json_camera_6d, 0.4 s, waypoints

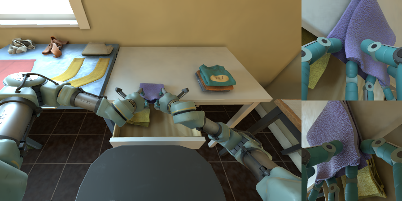R 56 -9 628, -24 -22 95, 16 95 26, 28, tips 0 -22 146, 19 11 147, -19 11 147. L -45 -10 627, 25 -21 94, 17 -95 -26, 30, tips 0 22 147, 21 -11 147, -19 -11 147. Base. Head 0 49. Camera 1295, 0 -66 -75
{"right": {"position": [0.056, -0.009, 0.628], "rotation": [0.958, -0.214, 0.189, 0.162, 0.952, 0.258], "gripper": 0.028, "thumb": [0.000, -0.022, 0.146], "index": [0.019, 0.011, 0.147], "middle": [-0.019, 0.011, 0.147]}, "left": {"position": [-0.045, -0.010, 0.627], "rotation": [-0.953, -0.226, 0.201, 0.171, -0.950, -0.260], "gripper": 0.030, "thumb": [0.000, 0.022, 0.147], "index": [0.021, -0.011, 0.147], "middle": [-0.019, -0.011, 0.147]}, "base": [0.000, 0.000, 0.000], "head": [0.001, 0.850]}

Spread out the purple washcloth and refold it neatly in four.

{"right": {"position": [0.067, 0.018, 0.599], "rotation": [0.958, -0.215, 0.189, 0.163, 0.952, 0.258], "gripper": 0.028, "thumb": [0.000, -0.022, 0.147], "index": [0.019, 0.011, 0.147], "middle": [-0.019, 0.011, 0.147]}, "left": {"position": [-0.058, 0.016, 0.598], "rotation": [-0.953, -0.227, 0.200, 0.171, -0.950, -0.260], "gripper": 0.029, "thumb": [0.000, 0.022, 0.147], "index": [0.020, -0.011, 0.147], "middle": [-0.019, -0.011, 0.147]}, "base": [0.000, 0.000, 0.000], "head": [-0.001, 0.850]}
